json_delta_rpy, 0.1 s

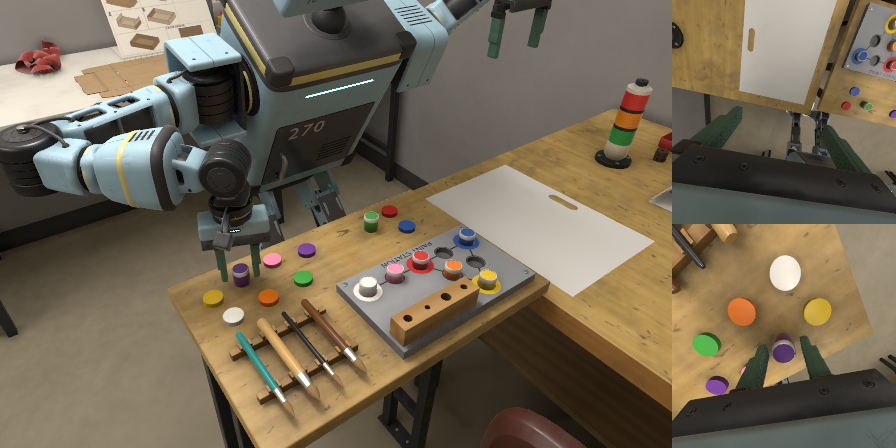R 357 -342 28, 0 -2 -100, -34 -94 2, 44. L 367 285 316, 0 0 -100, 0 -100 0, 110. Base. Camera 990 -563 610, -67 45 -59, 56 83 0

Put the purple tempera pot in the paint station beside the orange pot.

{"right": {"grip": 0.04}}
